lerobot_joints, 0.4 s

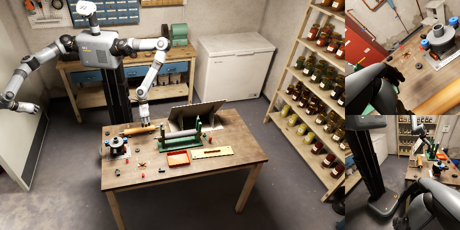R joints 63 52 -58 56 113 -111 -70, 532 -326 279, -50 -23 -83, -22 97 -14, 19, tips 17 22 123, 26 71 125, 6 44 75, -13 40 66. L joints 66 104 -122 128 13 -36 109, 402 397 160, -14 -5 -99, -91 -38 15, 71, tips 17 -3 124, 28 -91 125, 6 -91 125, -17 -91 121. Torso joints 833. Base. Camera 1564 770 1288, -74 -10 -66, -14 99 1
{"right_j1.pos": 62.7, "right_j2.pos": 51.9, "right_j3.pos": -57.8, "right_j4.pos": 56.5, "right_j5.pos": 113.2, "right_j6.pos": -110.8, "right_j7.pos": -69.5, "right_grip.pos": 20, "right_thumb_x.pos": 16.9, "right_thumb_y.pos": 21.6, "right_thumb_z.pos": 123.1, "right_index_x.pos": 25.7, "right_index_y.pos": 71.0, "right_index_z.pos": 125.3, "right_middle_x.pos": 5.6, "right_middle_y.pos": 43.6, "right_middle_z.pos": 74.9, "right_ring_x.pos": -13.1, "right_ring_y.pos": 40.0, "right_ring_z.pos": 66.2, "left_j1.pos": 66.2, "left_j2.pos": 104.0, "left_j3.pos": -122.3, "left_j4.pos": 127.8, "left_j5.pos": 13.1, "left_j6.pos": -36.4, "left_j7.pos": 109.4, "left_grip.pos": 74, "left_thumb_x.pos": 16.8, "left_thumb_y.pos": -2.7, "left_thumb_z.pos": 123.5, "left_index_x.pos": 27.6, "left_index_y.pos": -90.5, "left_index_z.pos": 124.8, "left_middle_x.pos": 5.6, "left_middle_y.pos": -90.8, "left_middle_z.pos": 124.7, "left_ring_x.pos": -16.6, "left_ring_y.pos": -91.1, "left_ring_z.pos": 120.8, "t1.pos": 832.9, "forward.pos": 0.0, "left.pos": 0.0, "turn_left.pos": 0.0}

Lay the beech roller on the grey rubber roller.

{"right_j1.pos": 62.5, "right_j2.pos": 52.3, "right_j3.pos": -57.8, "right_j4.pos": 57.1, "right_j5.pos": 113.4, "right_j6.pos": -110.7, "right_j7.pos": -69.3, "right_grip.pos": 20, "right_thumb_x.pos": 16.8, "right_thumb_y.pos": 21.6, "right_thumb_z.pos": 123.1, "right_index_x.pos": 25.9, "right_index_y.pos": 70.9, "right_index_z.pos": 125.3, "right_middle_x.pos": 5.6, "right_middle_y.pos": 43.6, "right_middle_z.pos": 75.0, "right_ring_x.pos": -13.2, "right_ring_y.pos": 40.0, "right_ring_z.pos": 66.3, "left_j1.pos": 58.1, "left_j2.pos": 91.0, "left_j3.pos": -120.8, "left_j4.pos": 121.7, "left_j5.pos": 2.2, "left_j6.pos": -41.0, "left_j7.pos": 124.3, "left_grip.pos": 75, "left_thumb_x.pos": 16.9, "left_thumb_y.pos": -2.4, "left_thumb_z.pos": 123.5, "left_index_x.pos": 27.3, "left_index_y.pos": -90.3, "left_index_z.pos": 124.8, "left_middle_x.pos": 5.6, "left_middle_y.pos": -90.9, "left_middle_z.pos": 124.7, "left_ring_x.pos": -16.2, "left_ring_y.pos": -91.6, "left_ring_z.pos": 120.7, "t1.pos": 833.0, "forward.pos": 0.0, "left.pos": 0.0, "turn_left.pos": 0.0}
